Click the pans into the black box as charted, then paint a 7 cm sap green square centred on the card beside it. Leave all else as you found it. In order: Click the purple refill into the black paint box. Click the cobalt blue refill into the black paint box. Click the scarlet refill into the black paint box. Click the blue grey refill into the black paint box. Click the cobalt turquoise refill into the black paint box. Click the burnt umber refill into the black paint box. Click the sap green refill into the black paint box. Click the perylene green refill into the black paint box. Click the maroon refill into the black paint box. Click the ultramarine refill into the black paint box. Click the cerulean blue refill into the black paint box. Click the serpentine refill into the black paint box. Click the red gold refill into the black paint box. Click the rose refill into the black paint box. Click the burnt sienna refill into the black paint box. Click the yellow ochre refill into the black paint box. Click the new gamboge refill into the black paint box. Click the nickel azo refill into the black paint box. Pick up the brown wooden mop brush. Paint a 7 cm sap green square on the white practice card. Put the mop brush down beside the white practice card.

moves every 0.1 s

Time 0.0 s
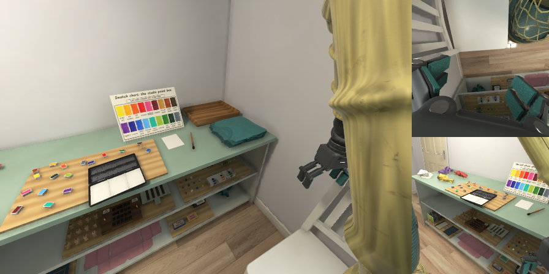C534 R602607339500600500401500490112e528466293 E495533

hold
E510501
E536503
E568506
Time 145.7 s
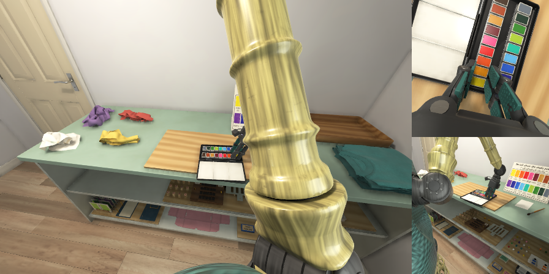C536 R541631394466594502505500600029e517477343 E460536

R499501500500500500509
hold
hold
R500497499
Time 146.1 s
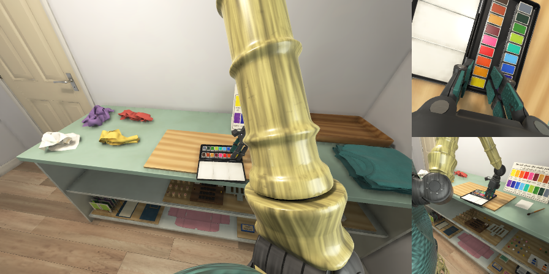C536 R540632394466594502505500600038e517477343 E460536

R500489499
R501481500500501500503
R503480506500505500500
R507483515500510501511e491499496
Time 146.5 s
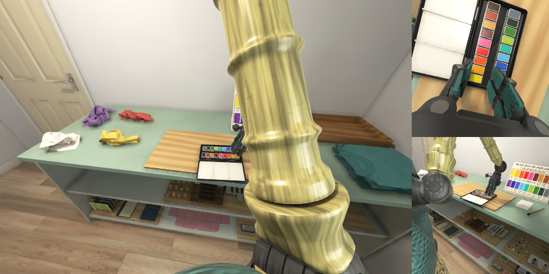C536 R542624397466594504510500599044e515474339 E460536

R514483527500518501500
R518482535500525500507
R521480538500527500500
R521481539500527500500
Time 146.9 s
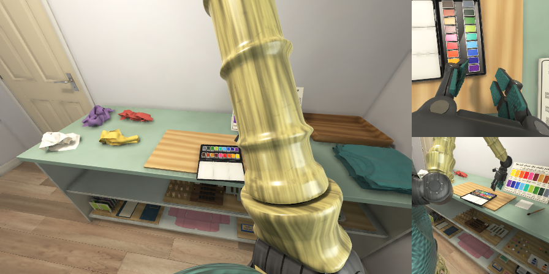C536 R550616412469594515545501589056e511476340 E460536

R521483540501528500500e485512510
R521485540501528500500
R521486538501528500500
R521488536501526500500
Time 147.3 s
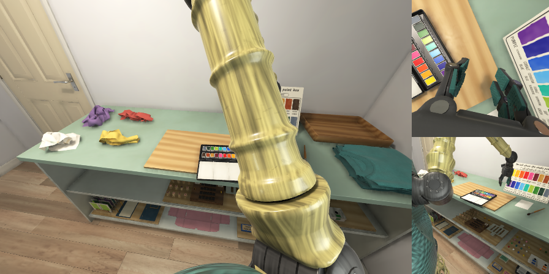C536 R560610429478594526578501563056e505482345 E460536

R517492529501521500500e488516513
R511498519501514500500
R505500509501507499500
hold
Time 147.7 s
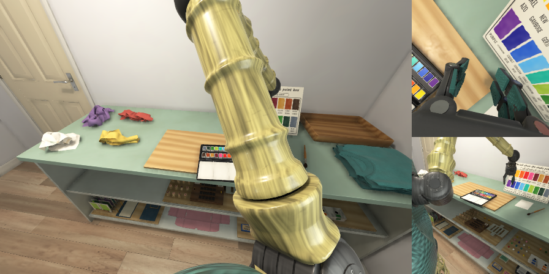C536 R564609436483594530588500548056e501487349 E460536

hold
R499500500500500500500
hold
hold
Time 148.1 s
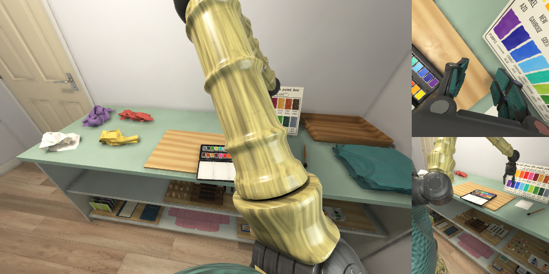C536 R564609436484594530588500548056e501487349 E460536

R509500495500504500500
R521501489500508500500
R535501483500513500500
R547500478499518500500e509501505
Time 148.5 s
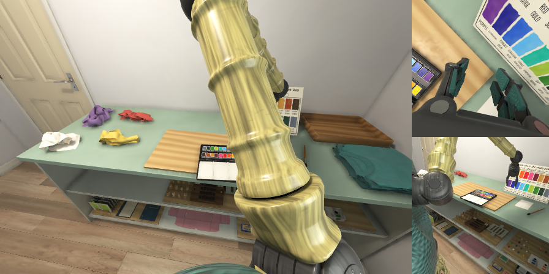C536 R575609431488594532594500534056e504487350 E460536

R551499475499519500500e509503507
R550500475499519499500
R551500475499520499500
R551500475499520500500e515504510
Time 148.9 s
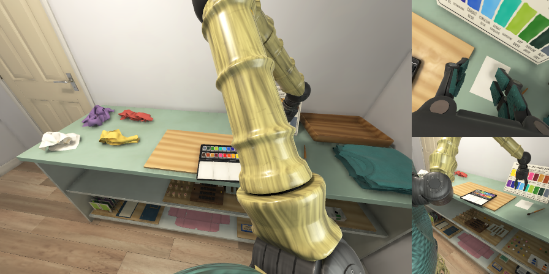C536 R598609420498595533600500504056e510487353 E460536

R551500475499520500500e515506512
R551500475499519499500e516507513
R551500474499519499500e518508513
R550502474500519499500e519510514
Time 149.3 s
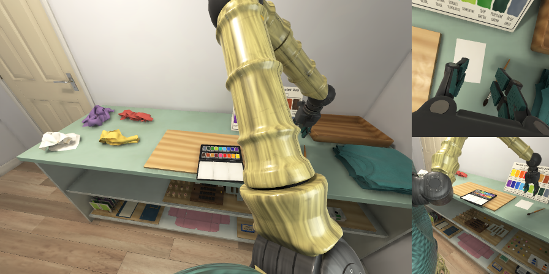C536 R620610409507595531597501475056e518490359 E460536

R546512477500518499500
R539523480499515500500
R524527488499510500500
R510524494
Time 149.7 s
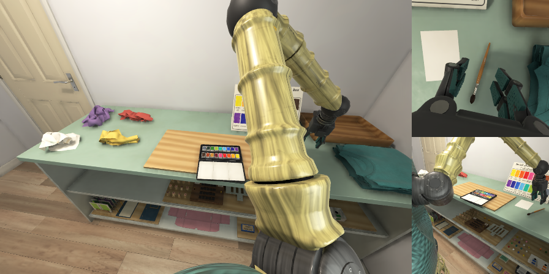C536 R634618402512595528591501458056e529495365 E460536

R501512498500501499500
hold
hold
hold
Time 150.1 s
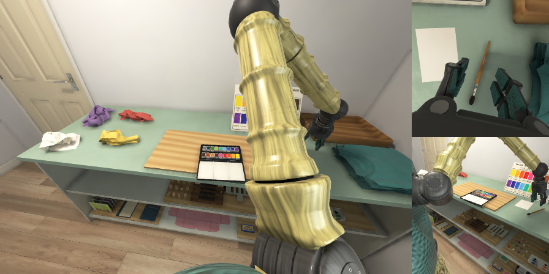C536 R635621402513595528590500457056e531496367 E460536

R500506498496500502490e498510508
R499513495492500504480e499518515
R498522492487500506500e502527521
R498528489483501508500e505535525
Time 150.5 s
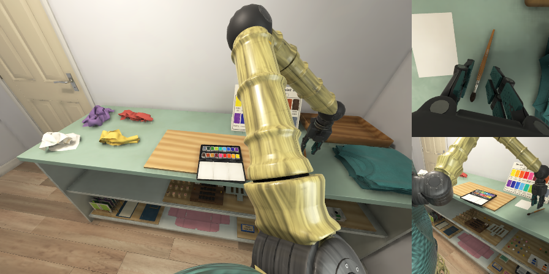C536 R634627400508598517590500457036e531503372 E460536

R499525490485501507500e506532521
R499517493490500505500
R499507496495500503500
hold
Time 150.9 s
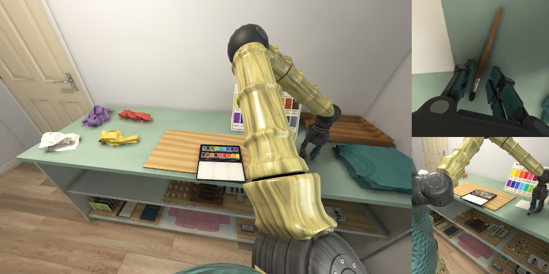C536 R634635397500600500590500456036e532513378 E460536

hold
hold
hold
hold
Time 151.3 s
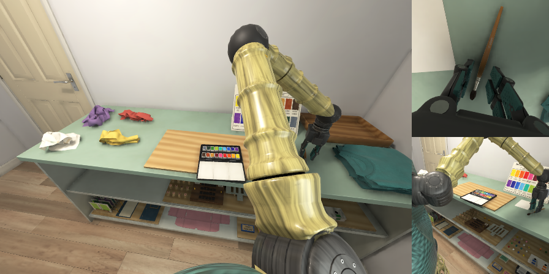C536 R634634397500600500590500456036e533513379 E460536

R501501500
R500500500
hold
hold
